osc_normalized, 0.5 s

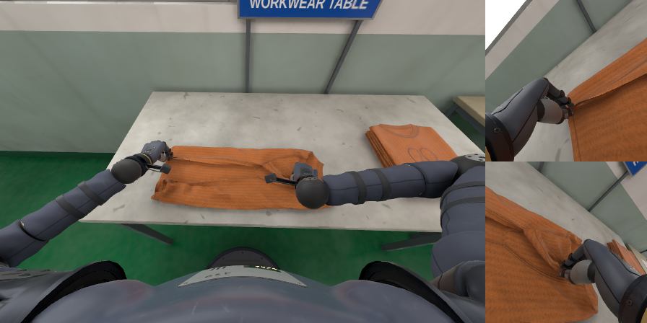R 407 -189 52, 12 -4 -99, 94 -31 13, 0, tips 14 40 125, 20 52 126, 3 48 125, -13 47 122, -28 49 110. L 535 314 36, 35 -2 -94, -93 6 -35, 0, tips 16 -38 125, 23 -51 126, 4 -50 127, -13 -47 122, -27 -49 109. Base. Head 0 55. Camera 122 0 588, 57 0 -82, 0 -100 0

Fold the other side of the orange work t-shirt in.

[-0.057, -0.004, -0.061, 0.010, 0.023, -0.039, 1.00, 0.000, 0.000, 0.000, 0.000, 0.000, 0.000, 0.000, 0.000, 0.000, 0.000, 0.000, 0.000, 0.000, 0.000, 0.000, -0.004, -0.006, -0.025, -0.002, 0.060, 0.001, 0.99, 0.000, 0.000, 0.000, 0.000, 0.000, 0.000, 0.000, 0.000, 0.000, 0.000, 0.000, 0.000, 0.000, 0.000, 0.000, 0.000, 0.000, 0.000, 0.000, 0.000]
